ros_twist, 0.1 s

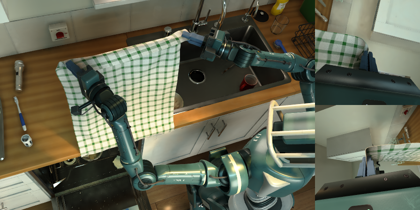R 457 281 1461, 61 79 5, 4 4 -100, 2. L 454 669 1437, 91 42 -6, 6 2 100, 2. Camera -151 671 2241, 43 -24 -87, -33 -94 9

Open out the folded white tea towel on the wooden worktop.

right_twist: {linear: {x: 0.120, y: -0.001, z: -0.071}, angular: {x: 0.00, y: -0.01, z: -0.18}}
right_gripper: {position: 0.000}
left_twist: {linear: {x: 0.119, y: -0.005, z: -0.073}, angular: {x: -0.03, y: 0.06, z: 0.00}}
left_gripper: {position: 0.000}
